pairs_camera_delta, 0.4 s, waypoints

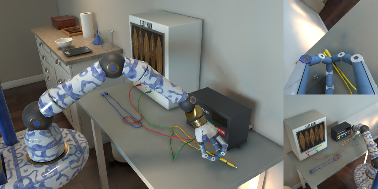R 308 246 1054, 51 86 1, -60 35 72, 1, tips 0 -5 131, 9 5 134, -10 1 132. Base. Camera 758, -5 -89 -46

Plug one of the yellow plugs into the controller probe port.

position x=-37 y=-53 z=+23 rotation rx=-1.3 ry=-13.4 rz=-7.9 grip=-1 thumb thumb_x=+0 thumb_y=+7 thumb_z=-5 index index_x=-14 index_y=-9 index_z=-12 middle middle_x=+14 middle_y=-3 middle_z=-9 | base forward=+0 left=+0 turn_left=+0.0
